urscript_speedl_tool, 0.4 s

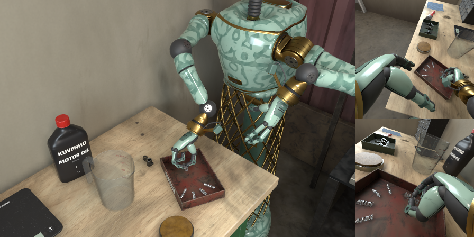R 10 783 763, 7 89 -45, -96 -7 -28, 2, tips 15 27 90, 16 46 92, 5 37 56. L 195 604 758, -62 67 41, 16 -40 90, 81, tips 13 10 103, 18 -89 104, 3 -89 105. Camera 825, -1 61 79, 100 1 0

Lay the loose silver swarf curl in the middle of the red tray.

speedl(in_tool([0.009, -0.041, 0.089, 0.05, -0.01, -0.11]), a=5) # right
rq_move(253) # right
set_thumb([0.001, 0.003, -0.002]) # right
set_index([0.001, -0.003, -0.002]) # right
set_middle([0.000, 0.000, -0.007]) # right
speedl(in_tool([0.000, -0.001, 0.000, 0.00, 0.00, 0.00]), a=5) # left
rq_move(0) # left
set_thumb([0.000, 0.000, 0.000]) # left
set_index([0.000, 0.000, 0.000]) # left
set_middle([0.000, 0.000, 0.000]) # left
